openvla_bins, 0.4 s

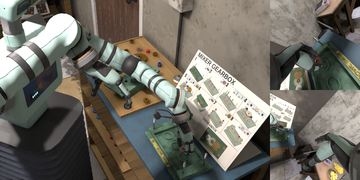R -62 21 796, 0 76 65, 93 24 -28, 81, tips 13 -10 103, 18 89 104, 3 90 105. L 182 223 1171, 0 75 66, -48 -58 66, 24, tips 12 -20 104, 20 -56 105, 5 -58 105. Base. Camera 1848, 0 -76 -65

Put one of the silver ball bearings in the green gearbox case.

128 128 128 128 128 128 255 128 128 128 128 128 128 128 128 128 128 132 132 128 130 129 29 128 128 128 128 128 128 128 128 128 128 128 128
